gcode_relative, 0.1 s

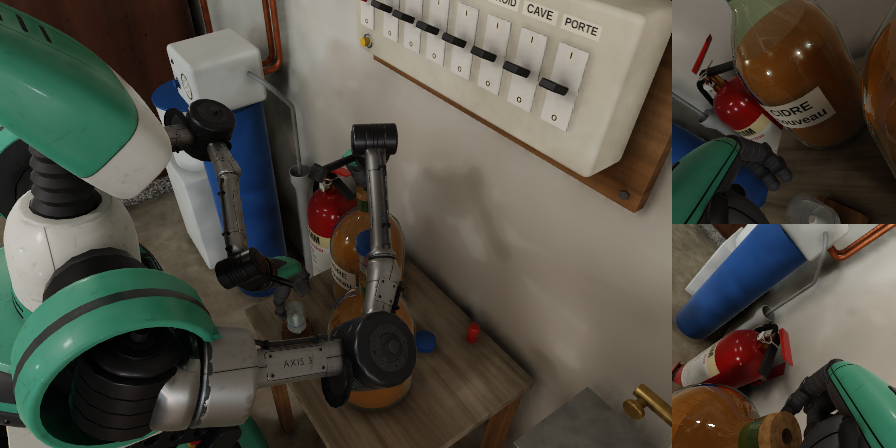R 566 73 308, 24 -4 -97, 18 98 0, 21, tips 12 22 124, 14 70 125, 6 45 63, -10 43 56, -22 41 51. L 360 39 145, 0 -1 -100, -83 -56 0, 59, tips 15 -10 125, 24 -83 125, 6 -84 125, -10 -40 66, -21 -39 60. Base. Camera 125 -577 935, 36 65 -67, 85 -53 -5

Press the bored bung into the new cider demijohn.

T1 G91 G1 X0.0 Y0.1 Z-0.4 A0.0 B0.0 C0.0 S6.2
T2 G91 G1 X0.0 Y0.0 Z0.0 A0.0 B0.0 C0.0 S59.3
